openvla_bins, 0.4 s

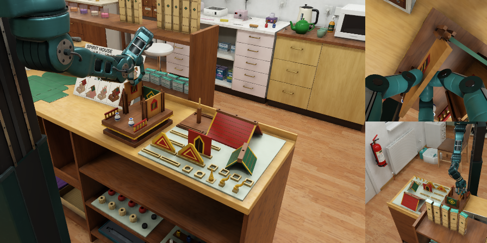R -225 -181 1446, -3 83 55, 83 33 -45, 3, tips 0 -13 152, 7 4 150, -7 4 151. Base. Camera 1627, 2 -87 -50

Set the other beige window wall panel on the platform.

127 155 144 126 128 129 0 128 128 128 127 128 128 128 129 129 128 128 128
